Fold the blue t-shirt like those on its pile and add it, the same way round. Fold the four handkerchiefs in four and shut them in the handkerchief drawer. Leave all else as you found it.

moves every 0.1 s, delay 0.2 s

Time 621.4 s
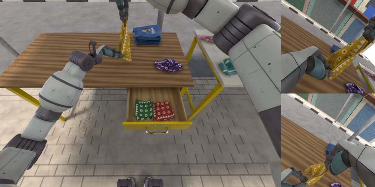C556 R482560416497600500501500600000t522554651i531565653m506566653e580542338 L470611404583548529539488409000t520450654i529436655m506439654e385623267 E500556

R504503506500506501500e500498500 L484490505498503511500e483476515
R504502506500505501500 L485490505498503510500
R504503506501505501500 L486489506498503510500
R504503507501505501500 L487488506498503511500
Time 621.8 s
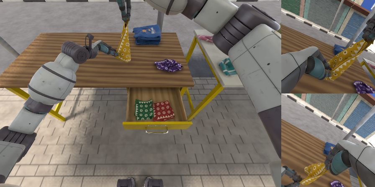C556 R484562419496600501509500600000t522554651i531565653m506566653e580542338 L463608405576561524536492407000t520450654i529436655m506439654e378614272 E500556

R505504507500505501500 L486488506498504511500
R505503506500506501500 L486488506498504511500
R504502506501506501500 L488487507498503511500
R504503506501505501500 L490485507498503511500
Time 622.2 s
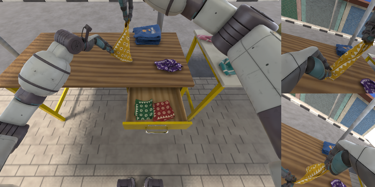C556 R485563422494600501516499599000t522554651i531565653m506566653e579542338 L456604407567572519533495406000t520449654i529436655m506440654e374606278 E500556

R505503506500505501500 L491484507498503511500
R505503506500506501500 L490484508498503511500
R504503506501506501500 L490485508498503511500
R503503506501505500500 L491485508498504511500
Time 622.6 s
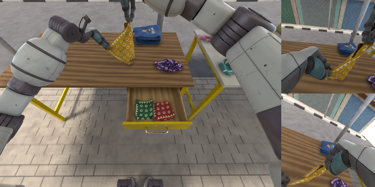C556 R487564424493600502524499597000t522554651i531565653m506566653e579543338 L451599410555582514529497404000t520449654i529436655m506440654e373598285 E500556

R504503506500505500500 L493483508499504511500
R504502506500505501500 L495482508499503511500
R505503506501505501500 L495482509498503511500
R505503506501505501500 L496482509498503511500
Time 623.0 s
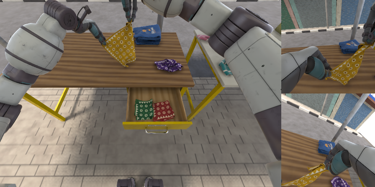C556 R489565427492600503532499595000t522554651i531565653m506566653e577544338 L447593413543590510525499403000t520449654i529436655m506440654e373590292 E500556

R505503506501506501500 L495482509498503511500
R504503506500506501500 L495483509498503511500
R504503507500505501500 L497481509498503510500
R505503507501505501500e498498501 L499481510498503510500
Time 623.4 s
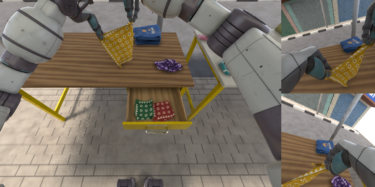C556 R491567430490599505539499592000t522554651i531565653m506566653e576545338 L444585416528596506520500402000t520449654i529436655m506440654e375582300 E500556

R505503506501505500500 L500480510499503511500
R506503506501506501500 L500480510499504511500
R505503506500506501500 L499480510498504511500
R505503506500505501500 L498482509498503510500e508477515
